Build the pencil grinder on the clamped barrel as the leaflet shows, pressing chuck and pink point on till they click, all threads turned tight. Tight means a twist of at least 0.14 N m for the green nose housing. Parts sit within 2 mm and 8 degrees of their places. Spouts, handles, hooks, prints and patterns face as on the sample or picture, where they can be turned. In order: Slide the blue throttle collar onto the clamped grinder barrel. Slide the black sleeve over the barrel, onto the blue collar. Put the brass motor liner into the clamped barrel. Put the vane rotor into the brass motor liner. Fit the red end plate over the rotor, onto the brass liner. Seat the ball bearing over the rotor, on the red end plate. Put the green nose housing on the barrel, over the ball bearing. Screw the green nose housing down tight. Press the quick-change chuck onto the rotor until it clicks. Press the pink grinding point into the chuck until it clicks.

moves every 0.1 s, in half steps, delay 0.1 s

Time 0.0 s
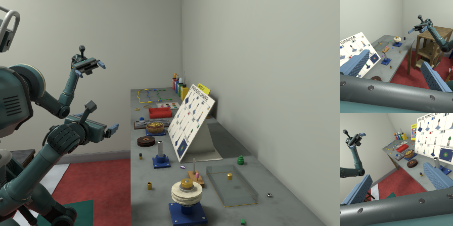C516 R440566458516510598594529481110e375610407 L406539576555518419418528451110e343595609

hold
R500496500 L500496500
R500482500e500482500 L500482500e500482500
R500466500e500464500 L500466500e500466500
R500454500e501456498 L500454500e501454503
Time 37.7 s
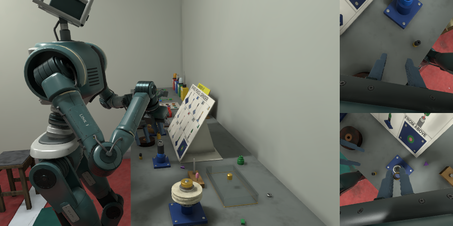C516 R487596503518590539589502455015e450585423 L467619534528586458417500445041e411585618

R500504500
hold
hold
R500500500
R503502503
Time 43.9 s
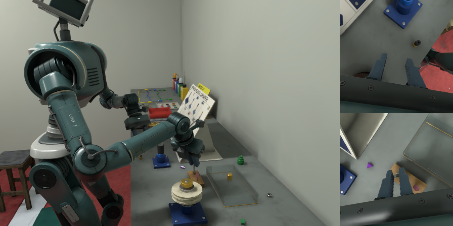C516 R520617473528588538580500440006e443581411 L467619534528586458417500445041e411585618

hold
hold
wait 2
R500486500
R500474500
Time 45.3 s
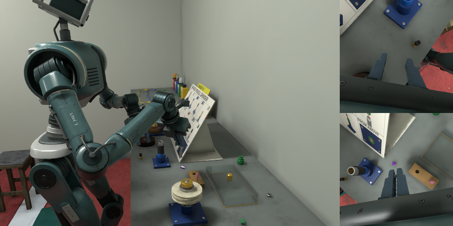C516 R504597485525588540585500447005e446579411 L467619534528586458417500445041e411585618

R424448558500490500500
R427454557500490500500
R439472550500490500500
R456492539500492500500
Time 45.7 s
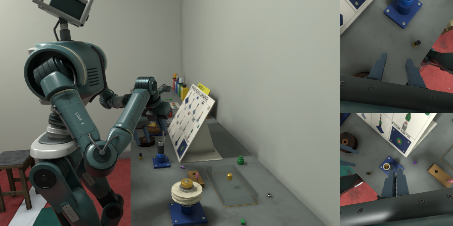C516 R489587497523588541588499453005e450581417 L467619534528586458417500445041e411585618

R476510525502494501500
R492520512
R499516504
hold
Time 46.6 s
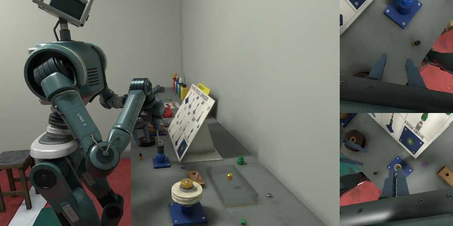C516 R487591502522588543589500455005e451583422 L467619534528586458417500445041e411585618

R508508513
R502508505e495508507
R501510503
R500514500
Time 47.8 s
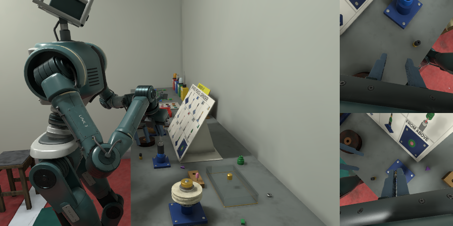C516 R488598505521588542589500455005e449585422 L467619534528586458417500445041e411585618

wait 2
R500506500
R500512500
R500516500
R500516500
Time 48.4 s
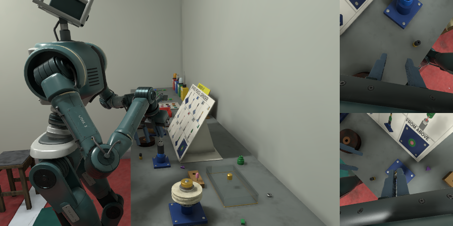C516 R488600505521588542589500455005e448585422 L467619534528586458417500445041e411585618

R500514500
R500510500
R500506500
hold
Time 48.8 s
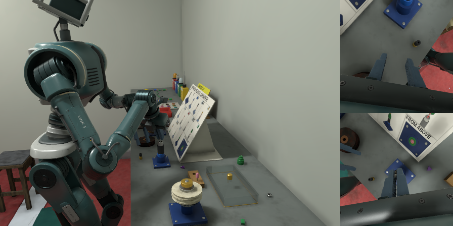C516 R488602505521588542589500455005e447586421 L467619534528586458417500445041e411585618

hold
R500502500
R500500500500500500512
hold
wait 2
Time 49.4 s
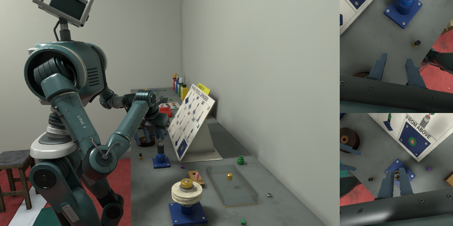C516 R488602505521588542589500455017e447586421 L467619534528586458417500445041e411585618

hold
hold
R498490495
R494478487
R489468471499504502500
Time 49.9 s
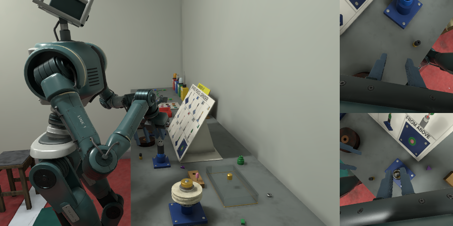C516 R488600504521588542589500455017e447585421 L467619534528586458417500445041e411585618

R488468457497508503500
R493486442495516502500
R502508429495524502500e461492454
R513528416495530502500e445492446
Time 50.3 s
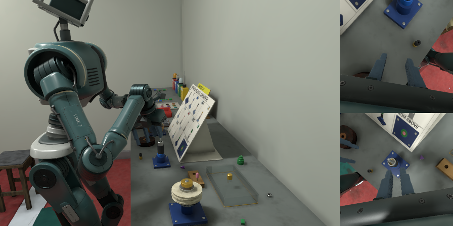C516 R486597492524590537583500445017e443582413 L467619534528586458417500445041e411585618

R522538410497534501500
R531544409499534497500
R534548412501530496500
R534544423503526497500
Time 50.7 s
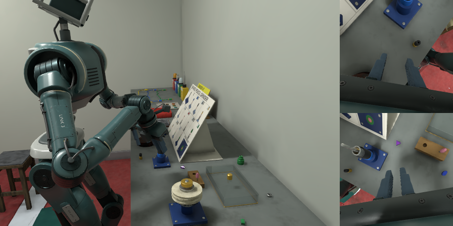C516 R492606472533590529568499426017e429578400 L467619534528586458417500445041e411585618

R529536436503522497500
R521526454501516496500
R514516473501510498500
R507506487
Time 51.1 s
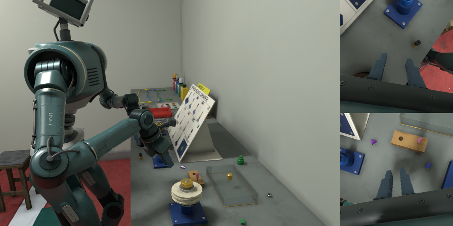C516 R497612462538589527558499419017e423575396 L467619534528586458417500445041e411585618

hold
hold
hold
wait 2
B507505500
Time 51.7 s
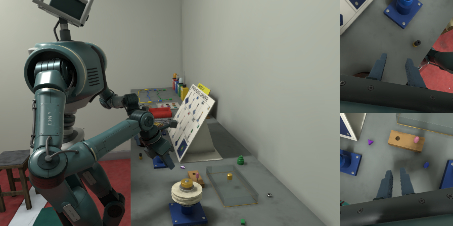C516 R497612461538589526558499418017e423575396 L467619534528586458417500445041e411585618

B518513500
R503502503 B529521501
B532523501
B529521500
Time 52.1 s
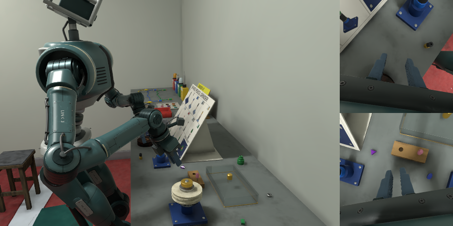C516 R507612470538589526558499419017e433575404 L477619542528586458417500445041e420585626

B518513500
hold
hold
hold
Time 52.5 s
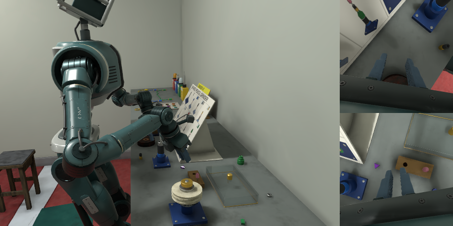C516 R512612473538589526558499419017e437575408 L482619546528586458417500445041e425585630

hold
hold
hold
L503494510500498500495
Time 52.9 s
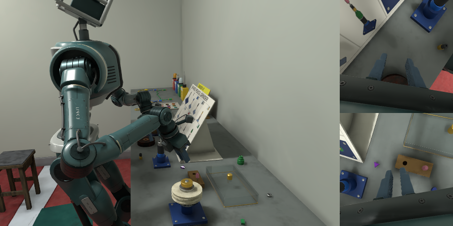C516 R511612473538589526558499419017e437575407 L481619545528586458417500445041e425585630

L511486523500494500500
L518476545500490500500
L526466563500486500500
L532458577500482500500
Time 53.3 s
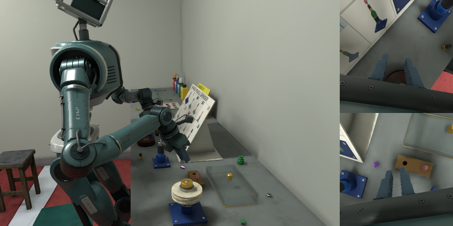C516 R512612473538589526558499419017e437575407 L485614555531587460421500439036e424580636

L537452586500478500500
L538450588500478500500
L538452590500478500500
L535456591500478500500
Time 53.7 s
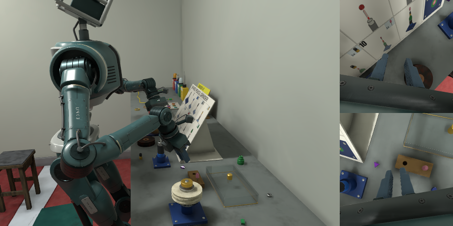C516 R512612473538589526558499419017e437575407 L493604574537586466432500427036e422565647

L536458594500478500500
L534462595502478501500
L533466597502478501500
L528474593500478500500
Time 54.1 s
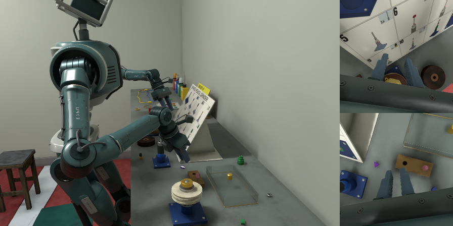C516 R512612473538589526558499419017e437575407 L500595595542587473445500417036e418547655

L524480587500478500500e483416517
L524484585500480500500e481462506
L524492587500480500500e472520496
L519500594500478500500e469542491
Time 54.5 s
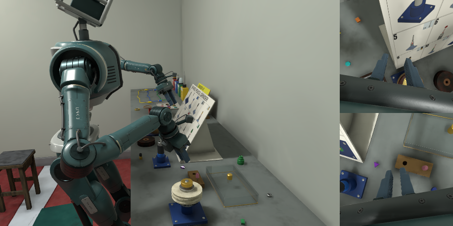C516 R512612473538589526558499419017e437575407 L506592614545587479459499409036e413539657

L515508601502476501500
L513518605502476501500
L509530603500476500500
L504542601500478500500
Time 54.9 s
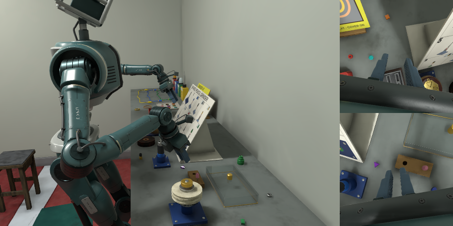C516 R512612473538589526558499419017e437575407 L508595636548587487475499403036e408547654

L499550597502478501500
L500552596502478501500
L502554594502478501500
L504556589503478499500
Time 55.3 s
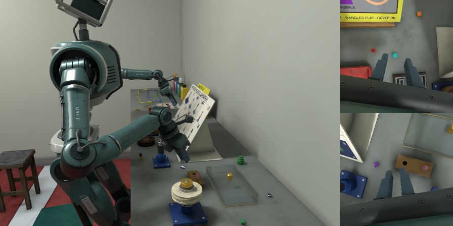C516 R512612473538589526558499419017e437575407 L508607657548587495491500400036e407550653

L510558574501478498500
L513554553500482500500
L514540531502488501500
L513524511502492501500
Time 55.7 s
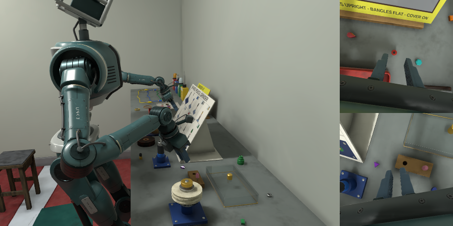C516 R512612473538589526558499418017e437575407 L510618669549587502504500400036e412555652

L506510502
hold
L500500500
hold
L503504499
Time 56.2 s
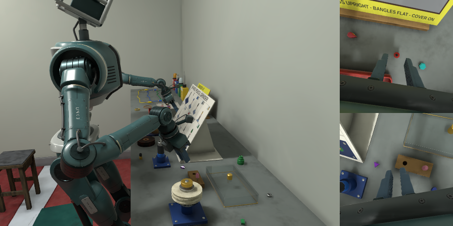C516 R512612473538589526558499419017e437575407 L511620670549587503506500400036e413556652

L507514498
L511524498
L516534497
L519536500
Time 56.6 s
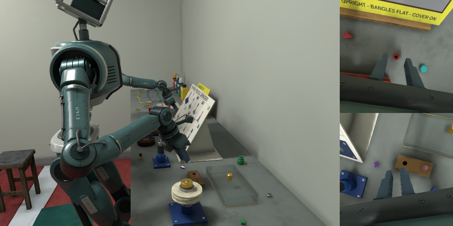C516 R512612473538589526558499418017e437575407 L514624669549587503506500400036e416560650

L517530500
L513522500
hold
hold
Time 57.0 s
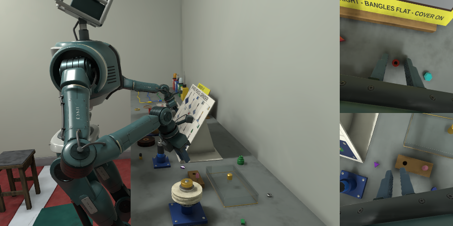C516 R512612473538589526558499419017e437575407 L516629669549587503506500400036e419564648

hold
L500502500500500500464
hold
hold
hold
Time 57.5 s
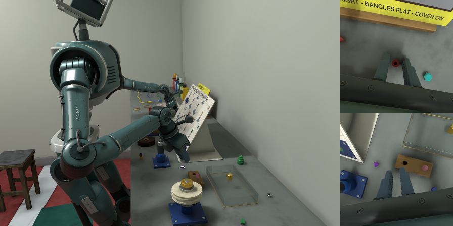C516 R512612473538589526558499418017e437575407 L516629669549587503506500400019e419564648

hold
hold
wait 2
L501492498500502500500
L500478494500506500500
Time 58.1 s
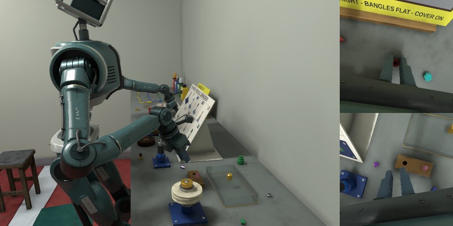C516 R512612473538589526558499418017e437575407 L516629669549587503505500400015e419564648

L500454481500510500500
L500438466500514500500
L500428447500518500500
L501426432498522499500
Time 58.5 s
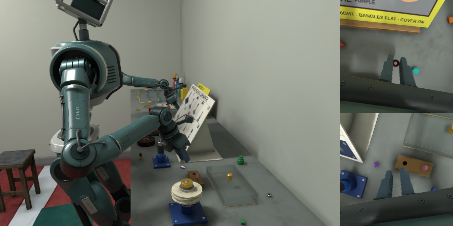C516 R512612473538589526558499419017e437575407 L516616662549587498495501400015e416557652

L500426423498522499500
L501430422500520500500
L499430419499520502500
L501430422500520500500
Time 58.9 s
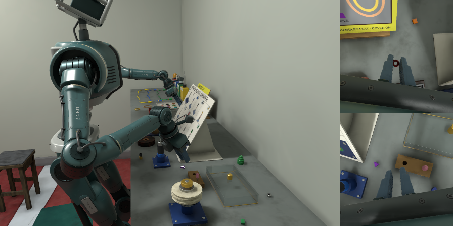C516 R512612473538589526558499418017e437575407 L516601645548587491480500402015e415548655

L501430422500522500500
L499430421498522499500
L499430419497520501500
L499434419499520502500
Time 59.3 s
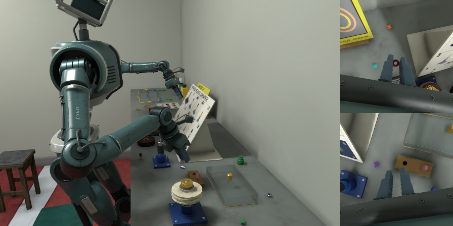C516 R512612473538589526558499418017e437575407 L516585627546587483465500406015e419544656

L498438416500522500500
L495442413498522499500
L492446410500522500500
L489450407500524500500
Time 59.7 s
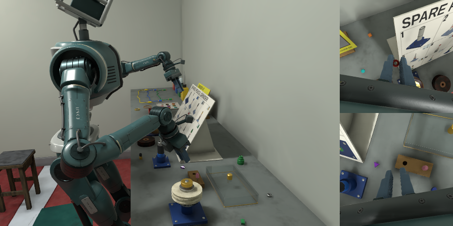C516 R512612473538589526558499418017e437575407 L515572608542587476450500413015e429549653

L488458404500524500500
L484466403498524499500
L481474400500524500500
L479482399500524500500
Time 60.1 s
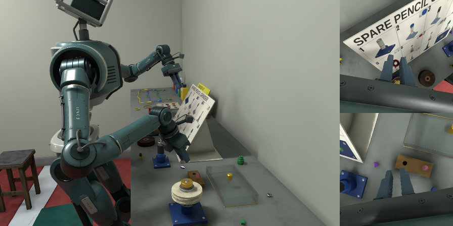C516 R512612473538589526558499418017e437575407 L512564587537587469435501424015e443554648

L475490398500524500500
L473498397499524502500
L471506398497522501500
L468514399498522499500
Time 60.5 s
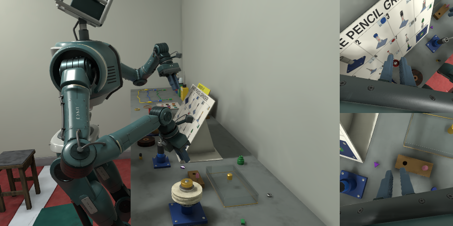C516 R512612473538589526558499418017e437575407 L506564565531587462423500436015e457559638

L467522403500522500500
L466528405500520500500e543532439
L464532404500520500500e538534435
L464532406500520500500
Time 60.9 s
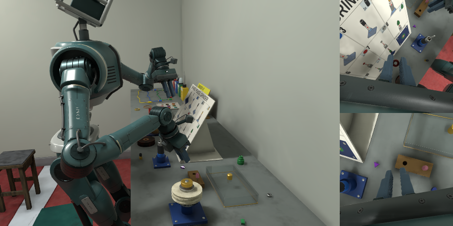C516 R512612473538589526558499418017e437575407 L499569543525587458414500449015e467565625

L463532408500520500500
L465532409498520499500
L467534409498522499500
L466540411499522502500
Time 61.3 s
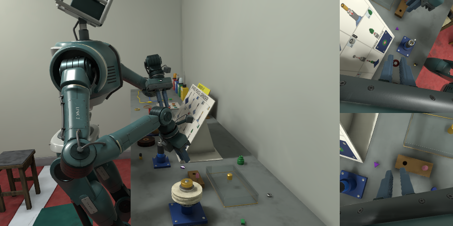C516 R512612473538589526558499418017e437575407 L491577523518587455407501464015e473570610

L472544424499520502500
L479546439500518500500
L489540466500512500500
L496528488498506499500
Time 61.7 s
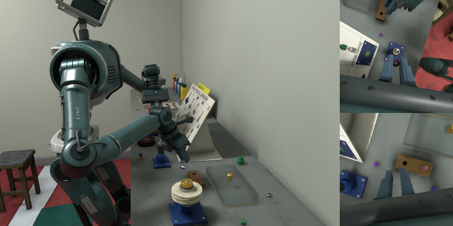C516 R512612473538589526558499418017e437575407 L486586510512588453403500476015e474574601

L499514497
hold
hold
L505506485
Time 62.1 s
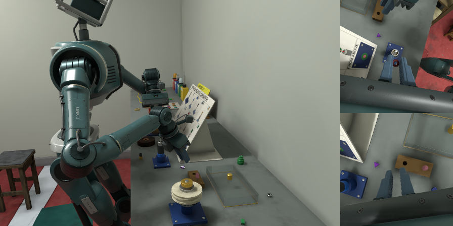C516 R512612473538589526558499419017e437575407 L486588509512587452403500477015e473575602

L510512472502500501500
L511516470
L508516477
L505514487499500502500
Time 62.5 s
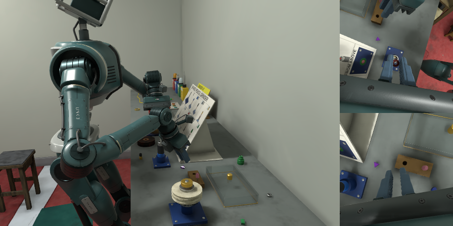C516 R512612473538589526558499418017e437575407 L488591504511588453403500477015e474575597

L501514492
L499514496
L501512498
L502510501
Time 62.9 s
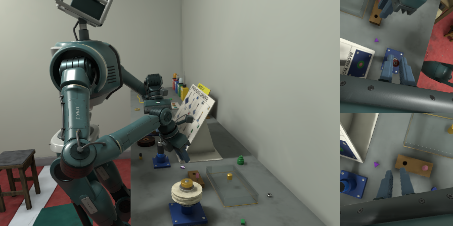C516 R512612473538589526558499418017e437575407 L488594502511588453403499477015e474576596

L500510500
hold
hold
hold
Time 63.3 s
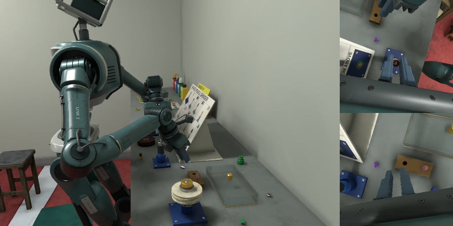C516 R512612473538589526558499419017e437575407 L488595502511588453403499477015e473577597

L500512500
L500524500
L500530500
L500530500
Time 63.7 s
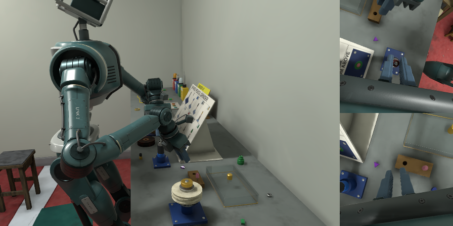C516 R512612473538589526558499418017e437575407 L488599502511588453403499477015e472578598

L500526500
L499520502
L500510500e492510499
hold
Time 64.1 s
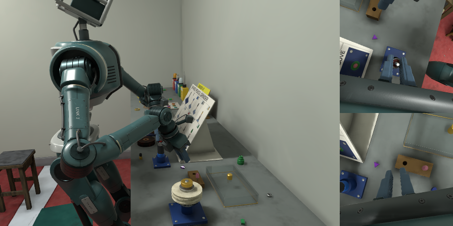C516 R512612473538589526558499419017e437575407 L488604503511588453403499477015e470580598

hold
hold
L500500500500500500516
hold
hold
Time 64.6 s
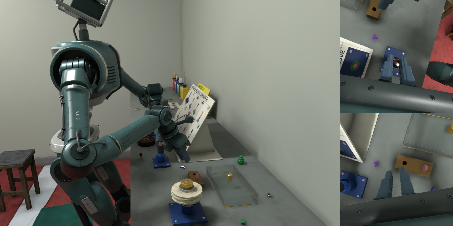C516 R512612473538589526558499418017e437575407 L488604502511588453403499477021e469580598

hold
hold
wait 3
R508498495500502500519 L499490504
R521492489500504500500 L497474508500498500500
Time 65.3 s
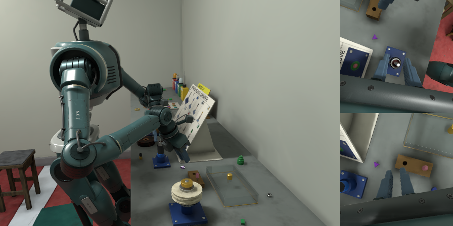C516 R512612473538589526558499418017e437575407 L488604503511588453403499477031e470580598

R540486478500510500500 L497450514500494500500
R556482469500514500500 L496428522500490500500
R573478458501518498500 L499412527500488500500
R581478453501520498500 L505406527500488500500
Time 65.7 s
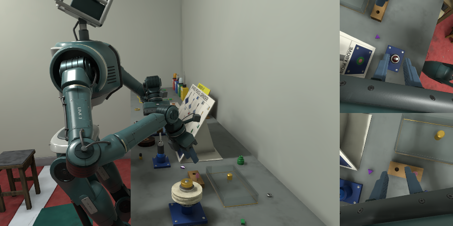C516 R522609468540589523551499414036e443575409 L488591506513587453404499471031e474576599

R586482450501520498500 L520406526502488501500
R587486448501520498500 L539412527502486501500e545434506
R589492449501522498500 L561424526500486500500e540430514
R589500449499522497500 L579434522500486500500e529444508
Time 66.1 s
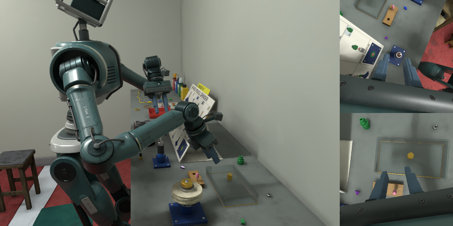C516 R540605456544588517537500407036e453575413 L494571512518588455407500462031e482563600

R589510449499522497500 L589448517500486500500
R587520448501522498500 L595458513500488500500
R586528450501522498500 L598464512500488500500
R582534455499522497500 L598464512501488498500
